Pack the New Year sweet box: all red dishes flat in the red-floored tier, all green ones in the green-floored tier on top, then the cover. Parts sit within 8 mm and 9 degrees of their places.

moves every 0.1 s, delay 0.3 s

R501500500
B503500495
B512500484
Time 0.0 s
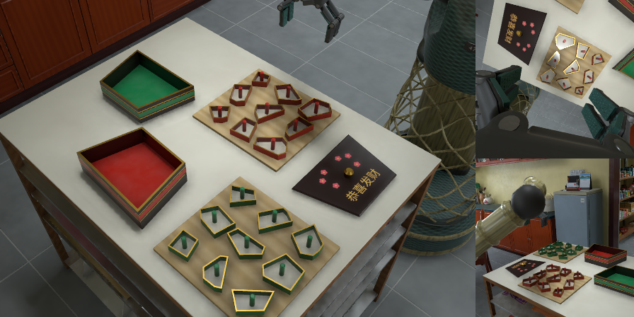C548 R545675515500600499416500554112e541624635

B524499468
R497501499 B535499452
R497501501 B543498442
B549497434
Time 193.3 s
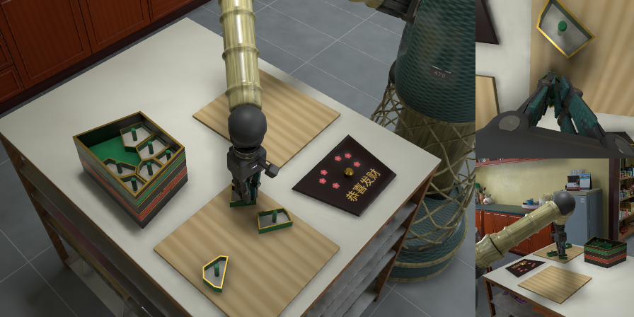C548 R507747446500600500422500438011e506641556

R501476500e502492507
R499461500e503487510
R496453501500502500500e505483512
R490449503500505500500e506482513
R483451505500509500500e505484514
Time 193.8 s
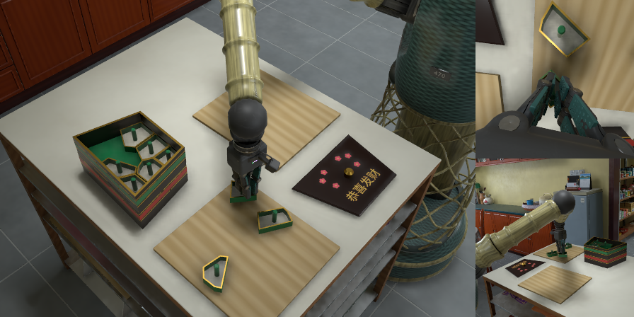C548 R508741446500600500422500438011e506639557

R472458509501513500500e503488514
R463467512501516500500e501492514
R456479514500517501500e499497513
R452488515500517501500e497502511
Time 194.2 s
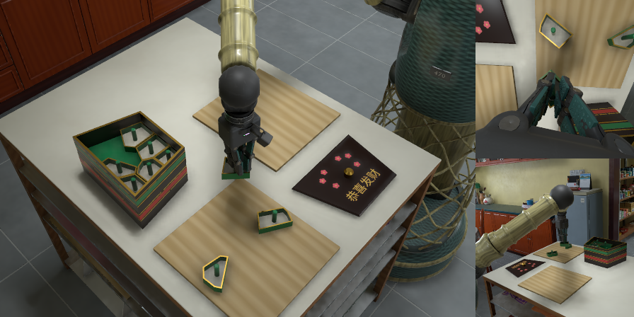C548 R500717449500600500414500448011e508631565

R450495516500517501500e495505508
R449499516500517501500e495506506
R449500516500517501500e495507503
R450500516501517501500e495509501
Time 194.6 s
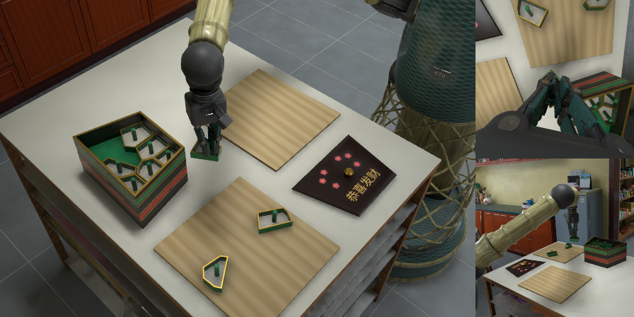C548 R479711455500600500404500472011e507632570

R450500516500517501500
R450500516500517501500
R450499516500517501500
R450499515500517501500e496512492
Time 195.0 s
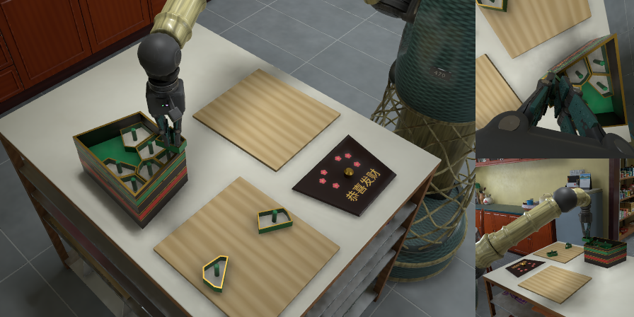C548 R457711462500600500400500497011e505635571

R452501515500516501500e494516491
R454502515501513501500
R460503513501509501500
R469504509500505501500
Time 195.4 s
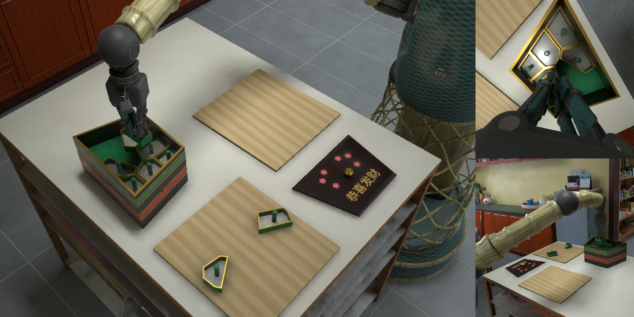C548 R438711468501600500402501519011e503639569

R480505505500503501500
R488505503
R495503501
hold
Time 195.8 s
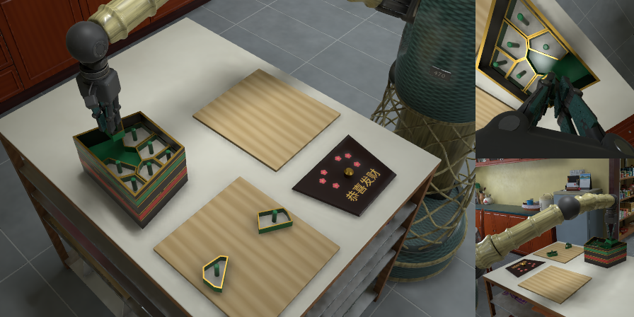C548 R421714474501600500405500532011e501646562

R501499500
hold
R501500500
R501504500
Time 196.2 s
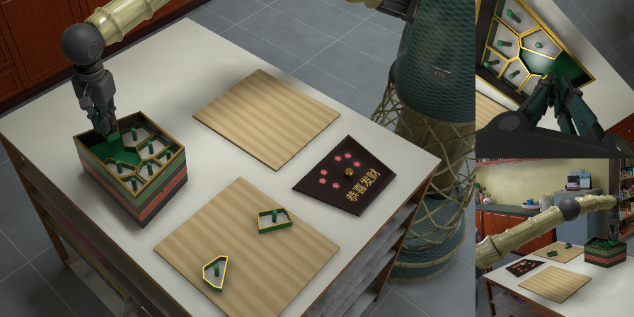C548 R419715474500600500405500532011e501647562

R500507500500499500500
R500512500
R500514500
R501515500
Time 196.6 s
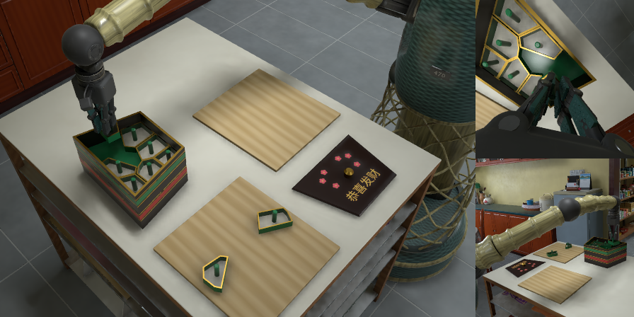C548 R419716474500600500405500531011e501648562

R501515500
R502515502e496508505
R502514503
R501511503
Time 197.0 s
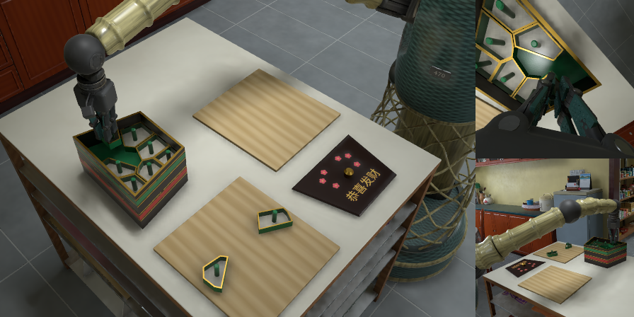C548 R419723474500600500405500531011e500650562

R501507502
R502504501
R502503500
R501501500
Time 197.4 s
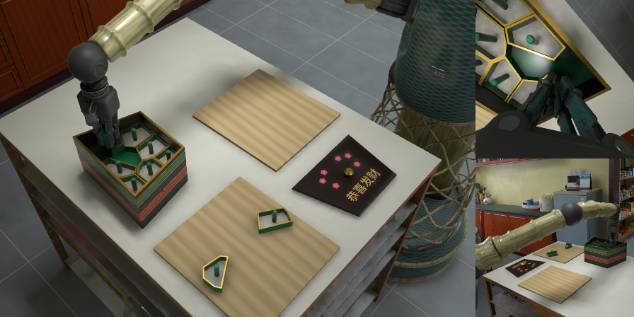C548 R419728476500600500405500531011e499652564

hold
hold
hold
hold
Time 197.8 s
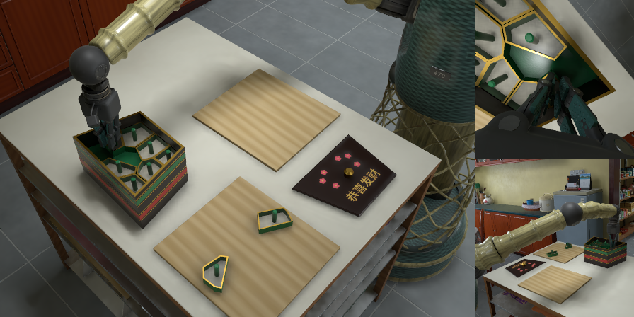C548 R419730476500600500405500531011e499653564

R501499500500500500510
R501499500500500500507
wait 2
R501494499
R502484498
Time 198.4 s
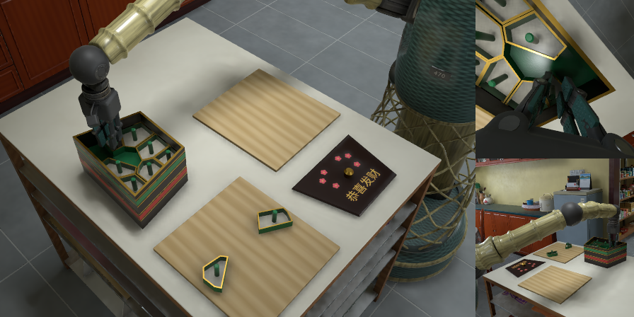C548 R419729476500600500405500531018e499653564

R509476490500500500510
R520475477
R529481465
R533488459e510491480
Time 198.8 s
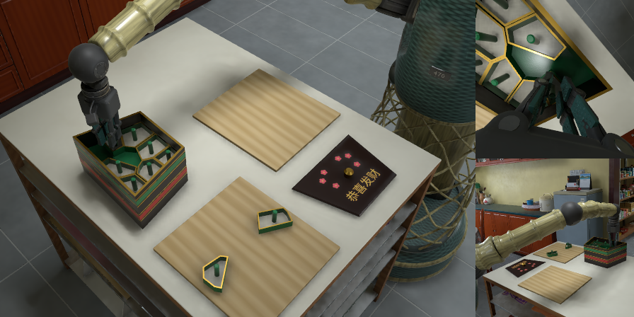C548 R420725475500600500405500531018e500650563

R534494459500499500500e508495478
R535498459e509496476
R535500458500499500500e511496474
R535500457e512498473
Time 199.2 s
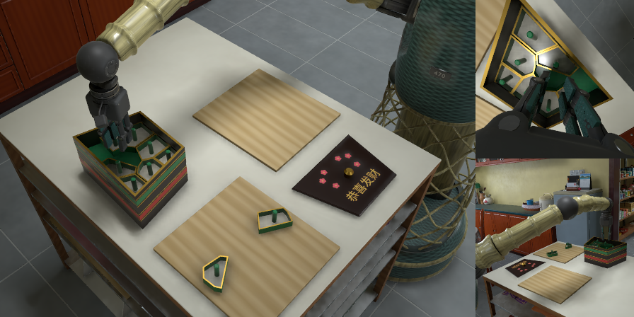C548 R430718462500600500405500531028e503646557

R535499458e512499472
R535499459500499500500e513500471
R534500458
R535500458499499500500
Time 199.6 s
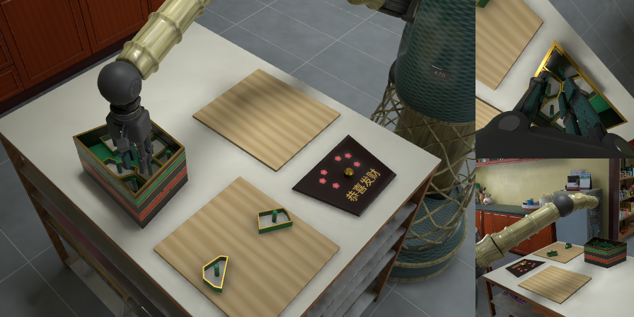C548 R445718444500600500405500530028e508645545

R535499458499499500500
R534499459
R534501458500499500500e518509467
R535501458
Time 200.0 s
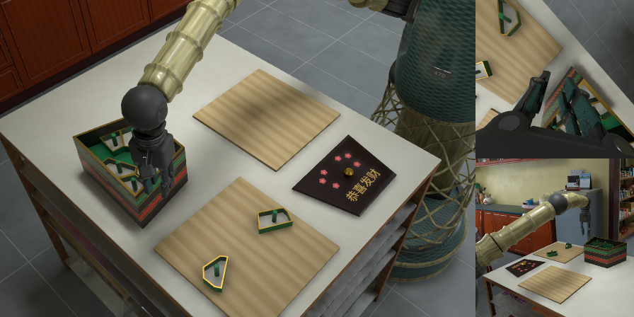C548 R462718424500600500404500529028e516645529

R534505459500499500500
R533511460
R530522465
R524532472499499500500
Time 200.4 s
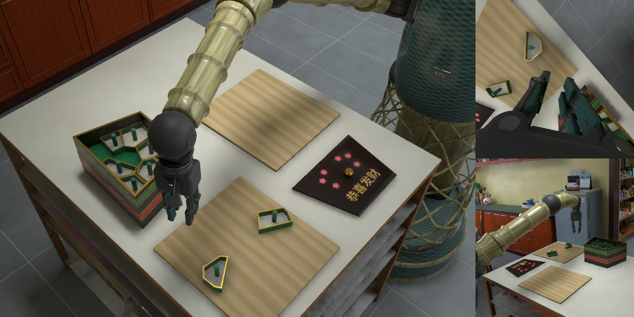C548 R476719406500600500404500527028e525649513

R516536481e505522484
R509534489e501520490
R504528495e499515493
R502520498e498510497
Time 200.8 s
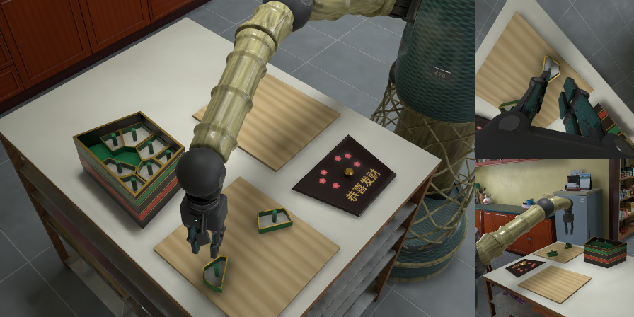C548 R487727393500600500404500526028e531655504

R502511500
R501504500
hold
hold
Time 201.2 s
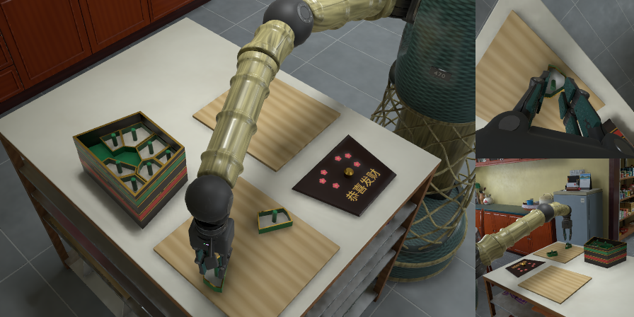C548 R490740390500600500403500526028e531662501

R499506500
R498513500
R499516500
R500512500
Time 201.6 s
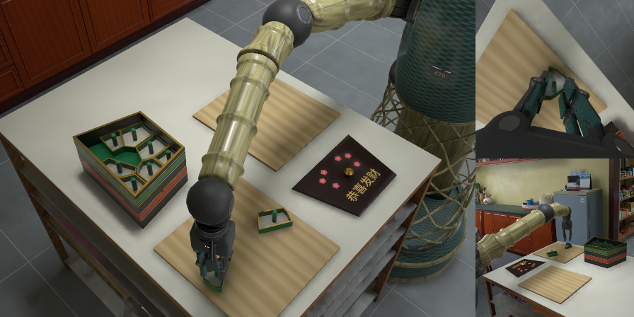C548 R490742390500600500403500526028e531663501

R500506500
hold
hold
R500499500500500500472
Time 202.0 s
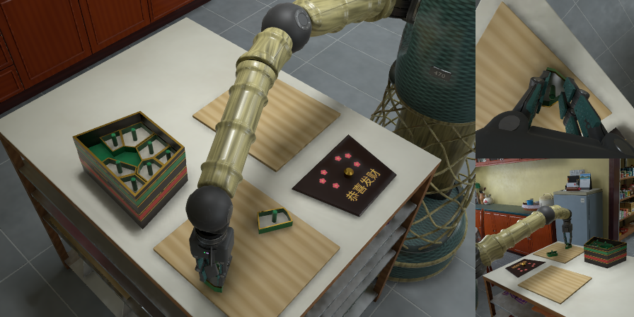C548 R489747390500600500403500526028e530665500

hold
hold
R501500500
hold
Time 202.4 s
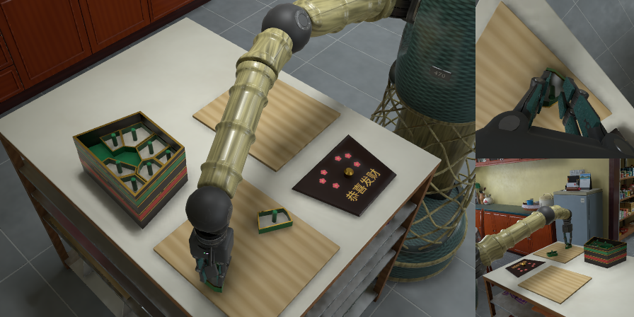C548 R489747390500600500403500526011e530666500

hold
R500488500
R500474500
R499456502500501500500
R497446506501505500500e503477507
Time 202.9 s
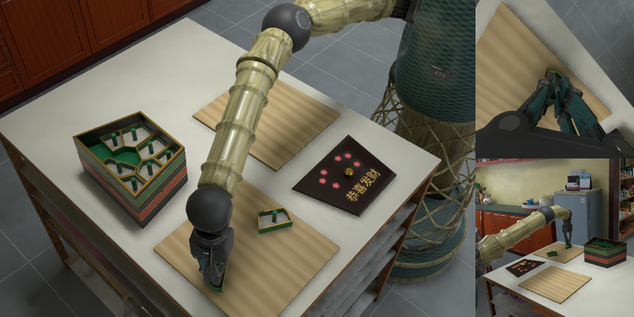C548 R489746390500600500403500526011e531665500

R489442514501513500500e499473514
R482447523500522500500e493471520
R473459534500529500500
R466472543500533500500
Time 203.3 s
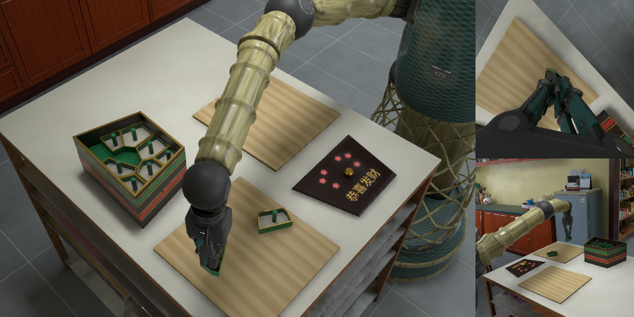C548 R487724393500600500406500535011e531654504

R463486548500534500500
R461495550501534500500
R461499550501535500500e481488536
R461499549500535500500e481490536
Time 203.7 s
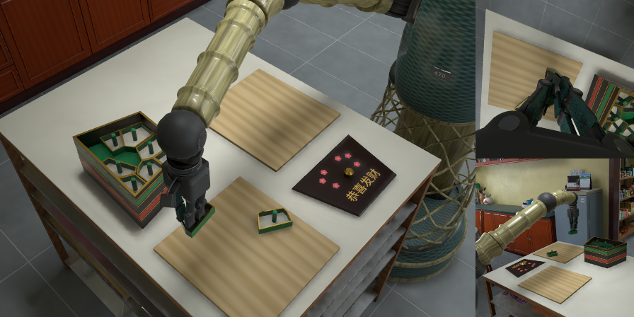C548 R473711410500600499432500574011e525642518

R461499550500534500500e484491535
R461498551500534500500e487491532
R462499550501535500500e488494530
R462499549501534500500
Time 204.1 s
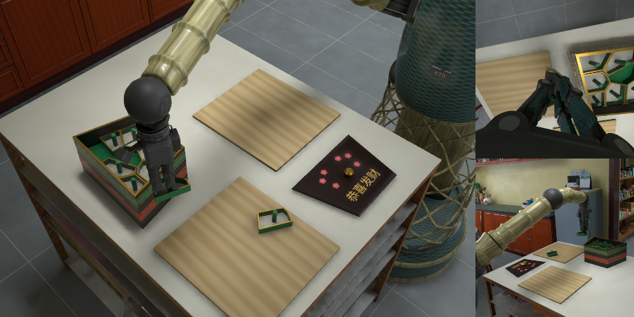C548 R458711429500600500472500596011e518638530

R463500547501531501500
R466500544500526501500
R472502537500518500500
R477503530500510500500e491505517
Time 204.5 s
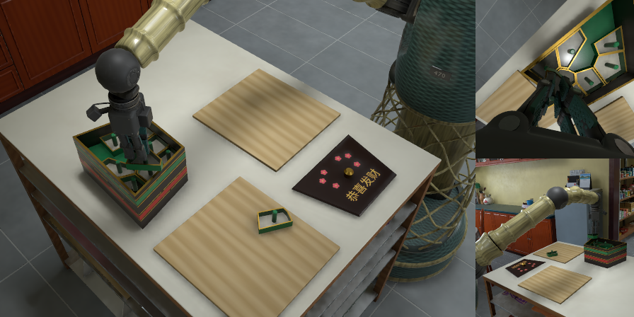C548 R439712453500600500527500596011e512635546

R485505520501505501500e493505512
R491506512
R498503504
hold
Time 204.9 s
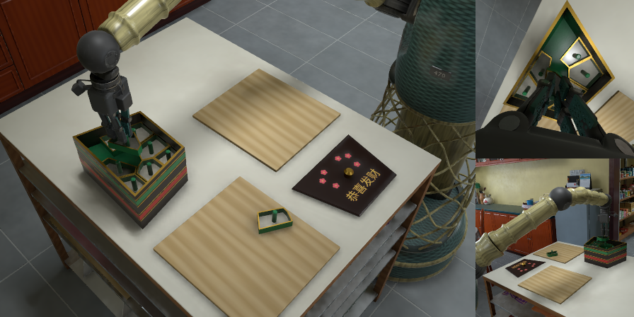C548 R429714466500600500545500589011e509636554

hold
R500499500
hold
R500503499
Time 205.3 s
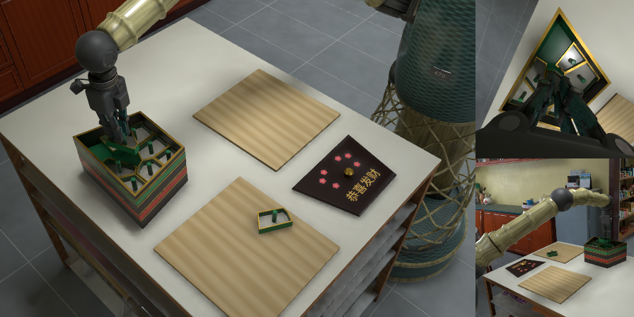C548 R428714467500600500545500589011e508636554

R500507499
R501512499
R501514499
R501514500
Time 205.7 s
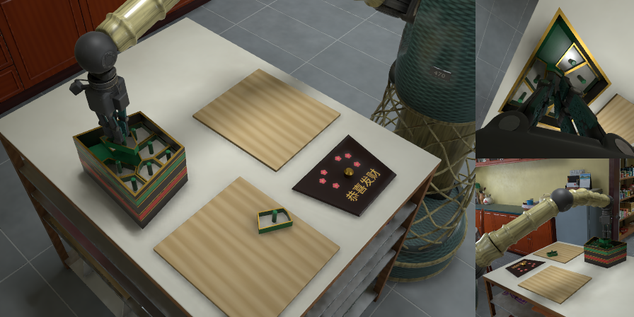C548 R428716467500600500545500589011e508637554

R501512500
R501507500
hold
hold
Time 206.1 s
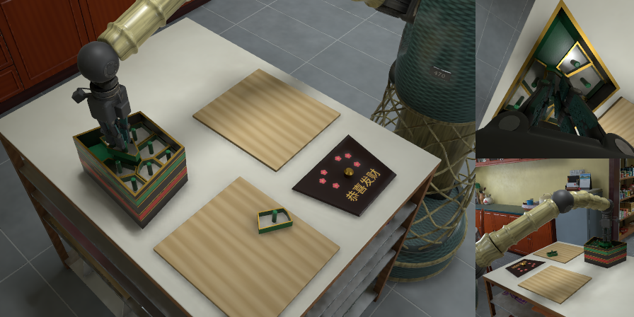C548 R428722467500600500545500589011e507639553

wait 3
R500500500
R500501499
R500503499
R501504499
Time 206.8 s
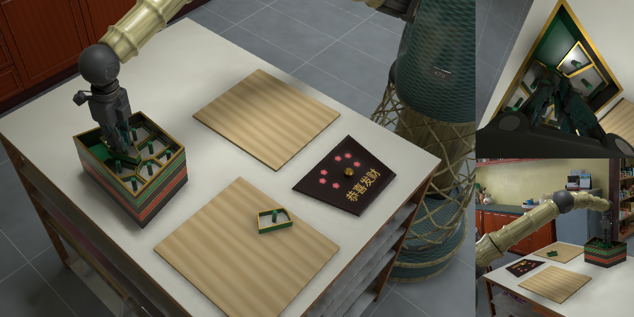C548 R428723467500600500545500589011e507639553

R501504500
R501504500
R501505500
R501505500
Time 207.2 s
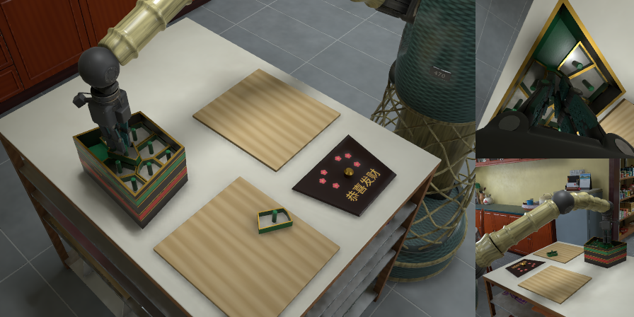C548 R428725467500600500545500589011e507640553

R501505500
R501505500
R501505500
R501504500
